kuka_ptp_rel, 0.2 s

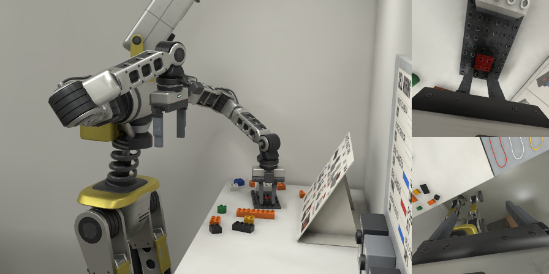R joints 113 68 -78 134 -59 107 -109, 270 -240 369, 0 0 -100, 0 -100 0, 110. L joints 24 75 -53 107 -113 68 -35, 332 386 27, 0 1 -100, 92 40 0, 31. Torso joints 475. Base. Camera 934 -1532 687, -39 89 -21, 91 40 1

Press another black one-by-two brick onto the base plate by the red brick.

R: PTP_REL {A1 -0.01, A2 0.07, A3 0.00, A4 0.06, A5 -0.01, A6 -0.02, A7 -0.01}
L: PTP_REL {A1 -0.02, A2 0.15, A3 0.04, A4 0.26, A5 -0.11, A6 0.02, A7 0.19}
L: GRIP(49.6)
